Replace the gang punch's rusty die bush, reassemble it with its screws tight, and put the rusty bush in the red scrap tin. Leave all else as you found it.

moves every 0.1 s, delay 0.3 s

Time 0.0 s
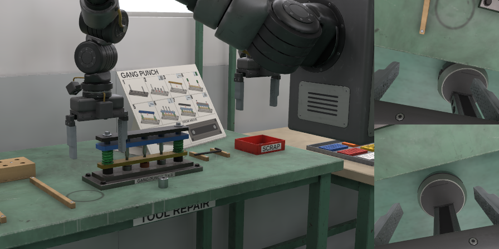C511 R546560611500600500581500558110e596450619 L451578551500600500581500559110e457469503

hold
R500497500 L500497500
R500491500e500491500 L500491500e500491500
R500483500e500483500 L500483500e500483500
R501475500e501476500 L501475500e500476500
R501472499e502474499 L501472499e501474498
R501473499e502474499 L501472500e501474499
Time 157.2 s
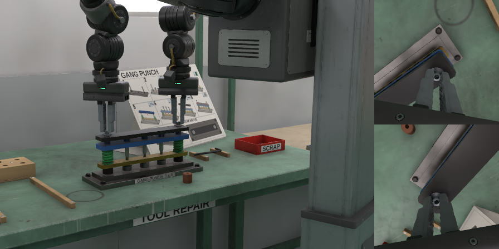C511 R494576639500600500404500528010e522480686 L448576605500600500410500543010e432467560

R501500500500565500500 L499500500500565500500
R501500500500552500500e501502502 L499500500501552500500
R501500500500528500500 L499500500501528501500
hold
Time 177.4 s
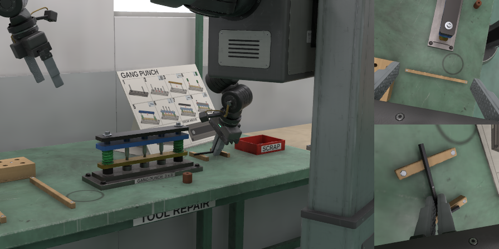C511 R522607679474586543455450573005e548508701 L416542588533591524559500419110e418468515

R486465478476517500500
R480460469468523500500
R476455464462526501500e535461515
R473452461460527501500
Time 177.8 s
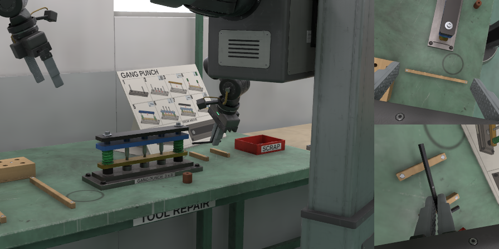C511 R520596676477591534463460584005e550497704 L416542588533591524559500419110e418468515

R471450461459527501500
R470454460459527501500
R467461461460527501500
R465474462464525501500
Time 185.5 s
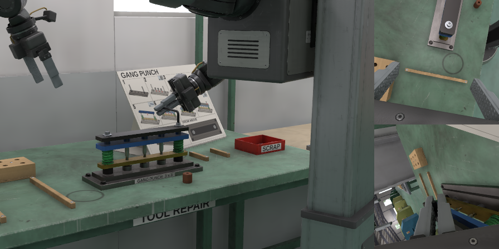C511 R477571658423549459545587520005e585513708 L415543588533591524559500419110e418468515

R502502501498498498500
R500502500498495498516
R500503500
hold
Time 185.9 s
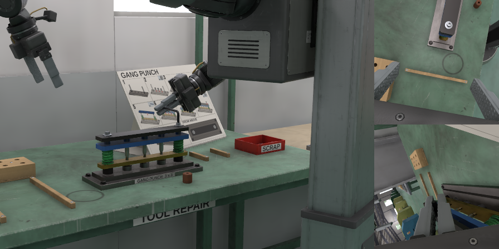C511 R477571657423549459545587520005e585513708 L415543588533591524559500419110e418468515

hold
R501499498
R506498491500498500500
R512496484501496501500 L500500499
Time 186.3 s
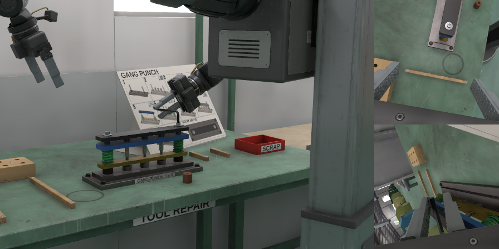C511 R477572658425550456545587520021e584513708 L416542588533591524559500419110e418468515

R520494476502494501500e508495501
R524493472502493501500e509495501
R522493474501493501500e508496501
R517496479501495501500
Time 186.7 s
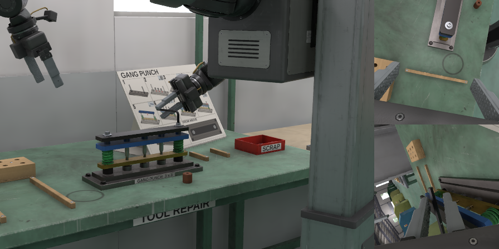C511 R481571652427550453544587523021e586512708 L416543588533591524559500419110e418468515

R509497488
R504499495500498500500
hold
hold
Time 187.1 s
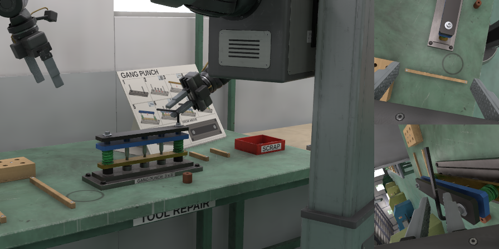C511 R488569644430549449541587528021e589512708 L416543588533591524559500419110e418468515

hold
R500500500500500500479
hold
hold
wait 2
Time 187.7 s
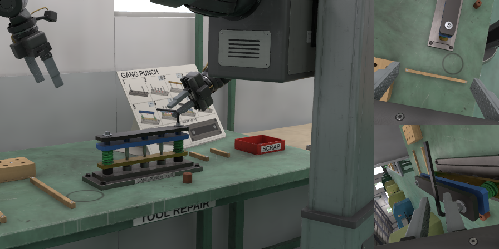C511 R488569644430550448541587528021e589511708 L416543588533591524559500419110e418468515

hold
hold
hold
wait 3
R500498500
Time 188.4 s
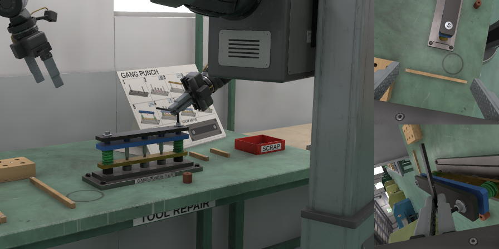C511 R488569644430550448541587528005e589511708 L416543588533591524559500419110e418468515

R500497500
R500496500
R500496500
R500494500
R500493500
R500492500
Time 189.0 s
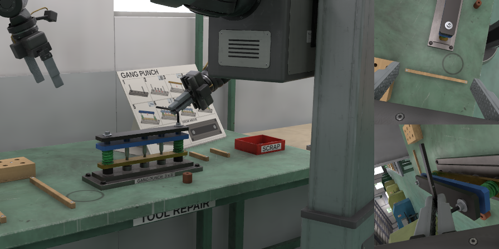C511 R488567644430550448541587528005e589511708 L416543588533591524559500419110e418468515

R499492499
R496491496501498499500
R491492491502496499500
R480495481503491498500 L500500500
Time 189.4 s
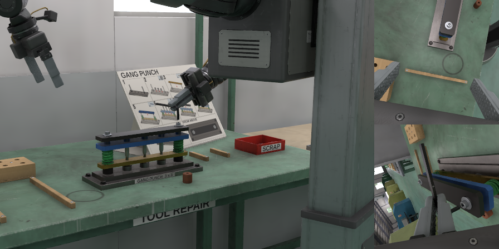C511 R488565644430549448541587528005e589509709 L416543588533591524559500419110e418468515

R469500472504487497500e444496497
R461502464506483496500e428494492
R458503462507482496500e423491486
R458503461507482496500e423488480
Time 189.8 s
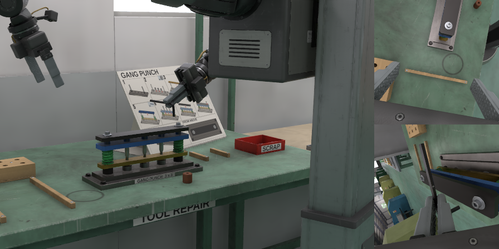C511 R482563637437553443539585535005e576508709 L416542588533591524559500419110e418468515

R458503461507482496500
R459502462507482496500
R459502462507481496500
R461502465507483496500
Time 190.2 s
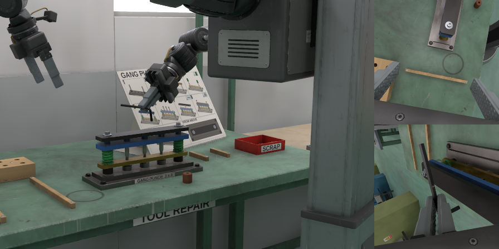C511 R465564622456561435533579552005e546504701 L416543588533591524559500419110e418468515

R465502469506485497500e442482455
R473501476505488498500
R482500484504492499500
R492500492502496499500
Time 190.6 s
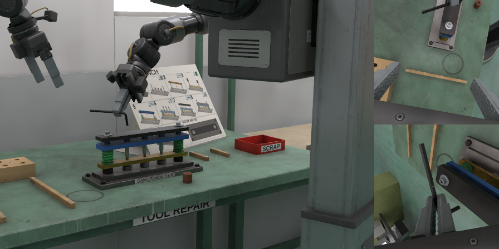C511 R449565608476569432523572565005e520498684 L415543588533591524559500419110e418468515

hold
hold
R500500501
hold
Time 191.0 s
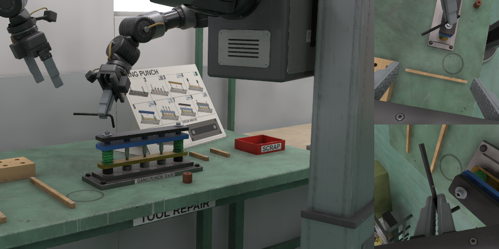C511 R445565603482572433518570569005e513495676 L416543588533591524559500419110e418468515

R497500500500502501500
R494502502500506501500
R491503504501509501500
R491504504501509501500
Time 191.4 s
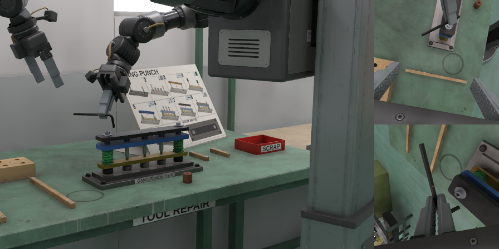C511 R444565604481572433519570569005e513496676 L416543588533591524559500419110e418468515

R492503503500507502500
R495504500500504501500
R496504498
R498504496
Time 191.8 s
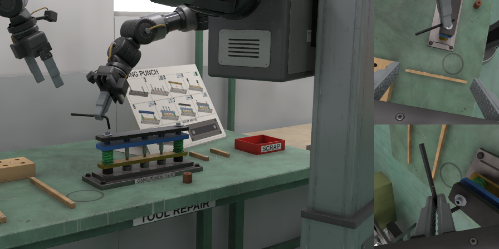C511 R441567605473572436525570567005e514498677 L416543588533591524559500419110e418468515

R498502496
R498502497
R498502498497502502500
R499501502492505505500
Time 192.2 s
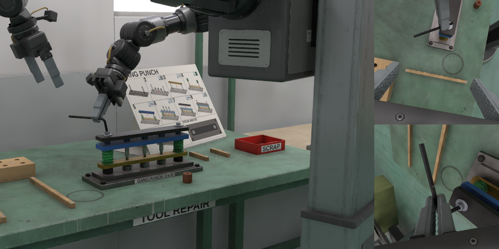C511 R440568604472572436526569567005e513499676 L416542588533591524559500419110e418468515

R501501505487507507500
R502501508485508508500
R502502508486508507500
R501501506489507506500
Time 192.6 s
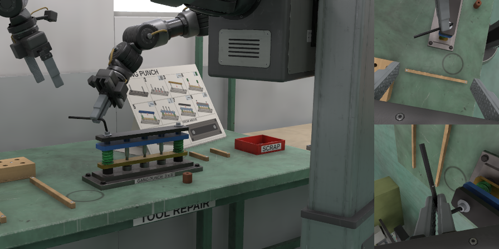C511 R440568604466565432526576559005e518505680 L416543588533591524559500419110e418468515

R501502503494500504500
R499502499497490502500e491496494
R499503497500482500500
R499501495500479500500
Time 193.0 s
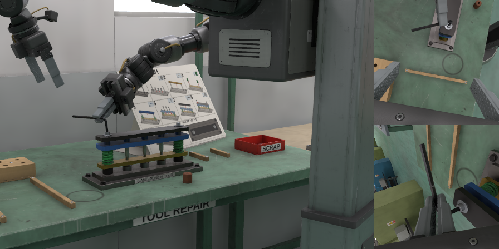C511 R441568607456550425524587544005e526515685 L416542588533591524559500419110e418468515

hold
R499501499501503501500
R499501502501511501500
R499501502500509500500
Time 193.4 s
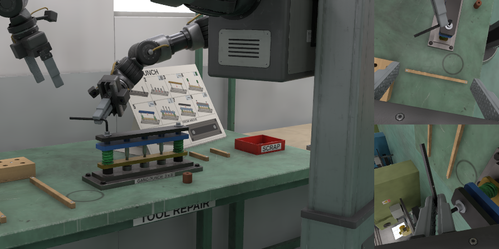C511 R441568606475549417513587547005e518510679 L416543588533591524559500419110e418468515

hold
R499501500500501500500
hold
R499500499
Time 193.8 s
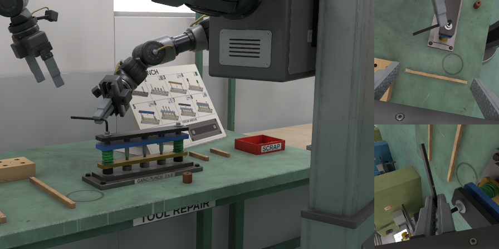C511 R441569606467549420518587546005e522512682 L416542588533591524559500419110e418468515

R499500499501500501516
hold
hold
R499500500
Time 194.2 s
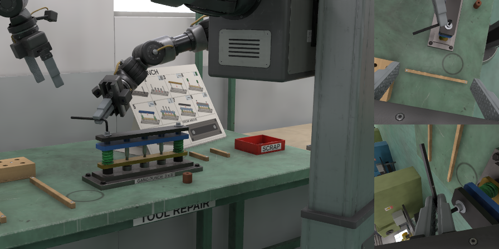C511 R441568606466550420518587546005e522512682 L416542588533591524559500419110e418468515

R499500500
R492502502499500499500
R482504503499500498500
R469506505499500497500
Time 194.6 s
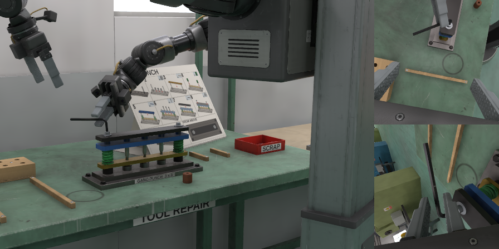C511 R440569606466550420518587547021e522512682 L416543588533591524559500419110e418468515

R463507505499500496500
R466507505499500496500
R475505504499501497500
R487502503
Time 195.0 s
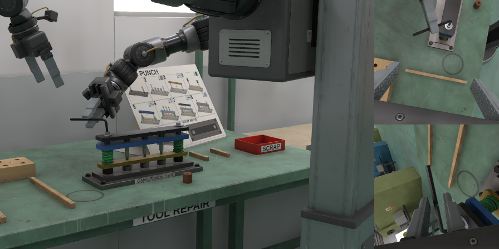C511 R430571608468550419521587545021e514512672 L416543588533591524559500419110e418468515

R496501502
hold
hold
R500500499500500500479
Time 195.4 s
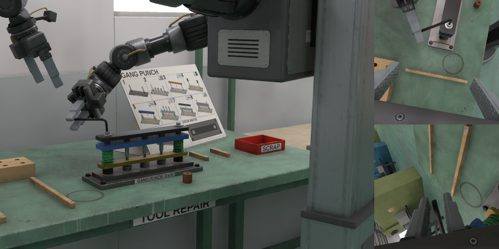C511 R423572609469550419524587544021e508512664 L416543588533591524559500419110e418468515

hold
hold
hold
hold
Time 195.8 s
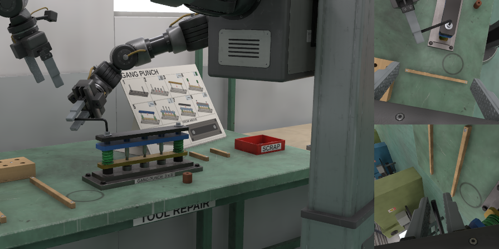C511 R423572609469550419523587544017e508512664 L416543588533591524559500419110e418468515

hold
R501500501
R501500504500504500500
R502500507500509500500
R503500511500513500500
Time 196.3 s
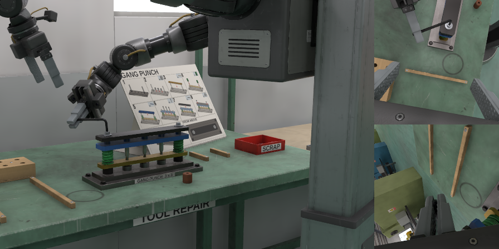C511 R423572609469550419523587544005e508512664 L416543588533591524559500419110e418468515

R505500514500516500500e526509530
R506500515500518499500
R507500516500518499500
R508500515499518499500
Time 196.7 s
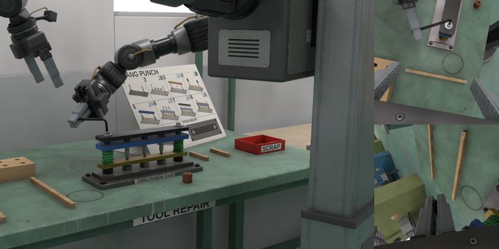C511 R424572611459550424528587541005e515515673 L416543588533591524559500419110e418468515

R509500515499518498500
R510499514499517498500
R510499512499514498500
R507499508498508498500
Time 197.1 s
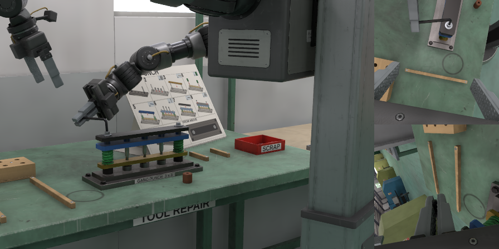C511 R426572617441549436536587534005e526520682 L416543588533591524559500419110e418468515

hold
hold
R505502505
hold
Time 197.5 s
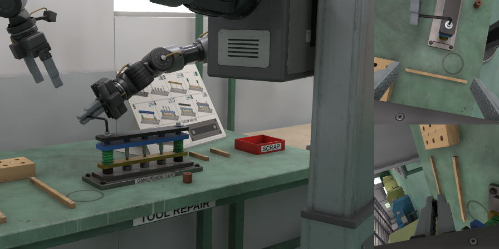C511 R427571619433549445540587529005e530522684 L415543588533591524559500419110e418468514

R503503503498500497500
R501503500498495497500
R500504499498493497516
hold
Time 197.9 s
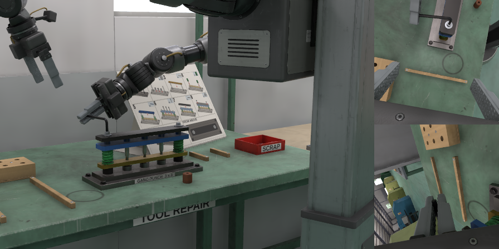C511 R427571619432549445540587529005e530522684 L415543588533591524559500419110e418468515

L500500501
hold
R504498496500499500500
R511496489501497500500
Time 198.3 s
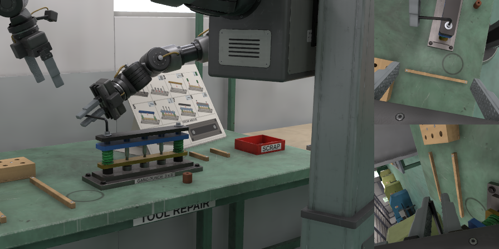C511 R427572619437550440539587530021e528521683 L416543588533591524559500419110e418468515

R520495483501494501500
R527493479501492501500
R529494479501492501500
R525494482501493501500
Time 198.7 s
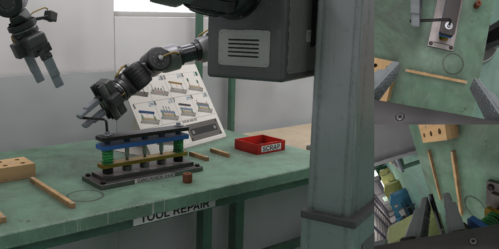C511 R430571616439550439539586532021e529521684 L416542588533591524559500419110e418468515

R516496487501495501500
R508498493
R502500498500499500479
hold
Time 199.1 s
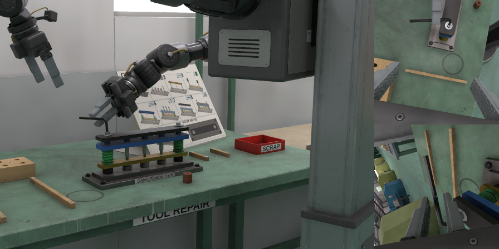C511 R440569609444550434534587537021e532521686 L416542588533591524559500419110e418468515

hold
hold
hold
hold
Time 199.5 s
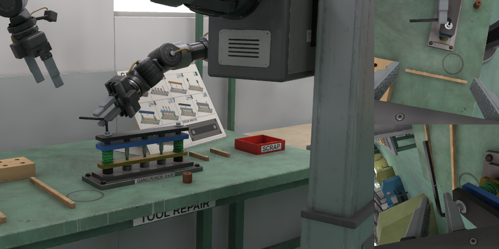C511 R441569608445550433533587537013e532521686 L416543588533591524559500419110e418468515

R500499500
R500498500
R500496500
R500495500
R500495500
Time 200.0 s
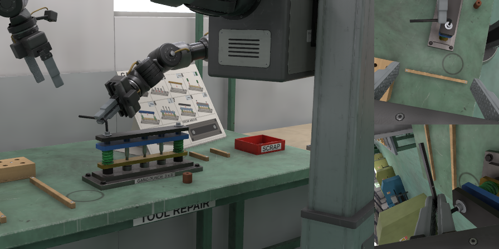C511 R441569608445550433533587537005e532521686 L416542588533591524559500419110e418468515

R500495500
R500493500
R500492500
R502490502501499500500
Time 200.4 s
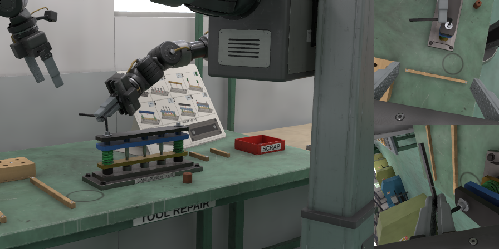C511 R441567608445550433533587537005e532520687 L416542588533591524559500419110e418468515

R507489505502498500500
R518490513506496500500e508481514
R533495523511493500500e517473522
R548499534516490499500
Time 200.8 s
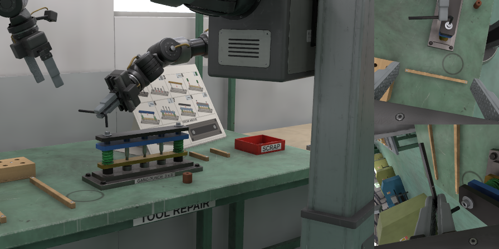C511 R441564608446550433533586538005e532518688 L416543588533591524559500419110e418468515

R557501541519488498500
R562501545521487498500
R563501546522486499500e537463524
R563502546523486498500e538461521
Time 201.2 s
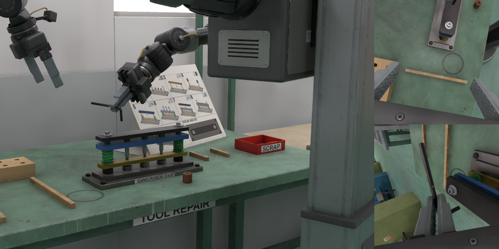C511 R455562618452561437529579555005e542507698 L416543588533591524559500419110e418468515

R562501546523486498500
R560504546523486498500
R557510545524485498500
R553520544527483497500
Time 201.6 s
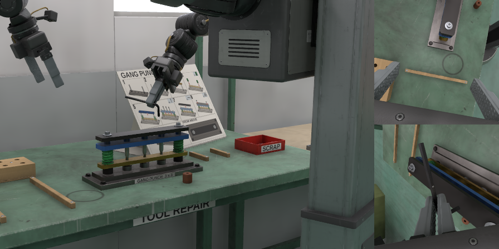C511 R479562637463579451517558579005e557493707 L416542588533591524559500419110e418468515

R547529543531482497500e507490502
R541539540534480498500e495500499 Le500500501
R535546538536479498500e484512496
R532551536537478497500e475526493
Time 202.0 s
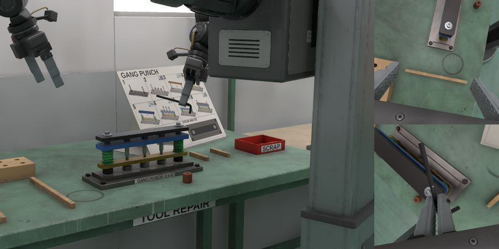C511 R501567654472592473500528596005e567487710 L416542588533591524559500419110e418468515

R530553537538477497500e470535488
R526548532534479498500e473538487
R521541526528483499500
R514532517520489500500
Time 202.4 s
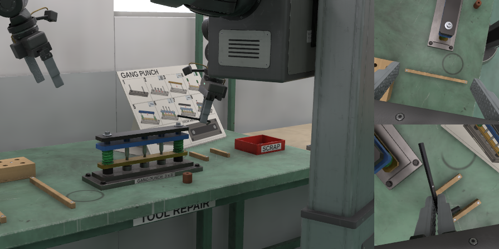C511 R515585669477597512472482594005e560495707 L416543588533591524559500419110e418468515

R508526510512493500500
R504522505506496500500
R502520502503498500500
R501514500
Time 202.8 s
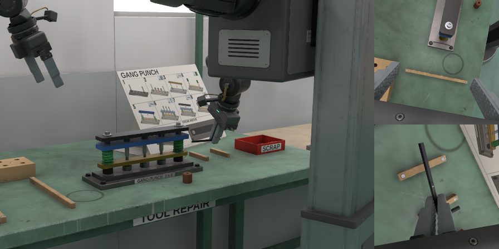C511 R522600679473588539454453575005e555508704 L416542588533591524559500419110e418468515

R501508500
hold
R500500500
hold
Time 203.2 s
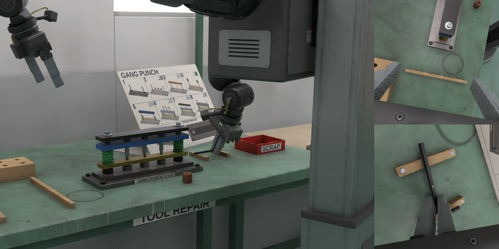C511 R523607680472587542452450572005e557513703 L416542588533591524559500419110e418468515

R500500500500500499513
hold
hold
hold
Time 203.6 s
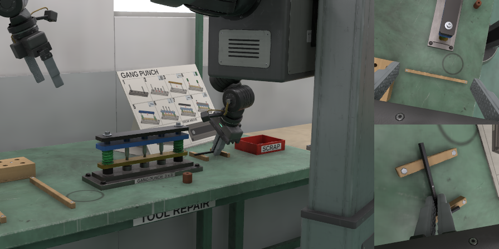C511 R523608679472587541452450572009e558513703 L416542588533591524559500419110e418468515

R500498499500500500505
R503491496
R505483492e477491494
R505473490e460478490
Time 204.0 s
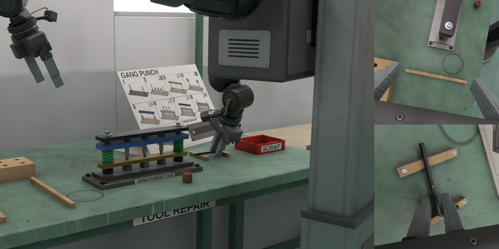C511 R523607679472587541452450572023e557513703 L416542588533591524559500419110e418468515

R504466491e447464485
R502462493e445455482
R501463492500501499507e446451476
R498471481497501497500e445453467
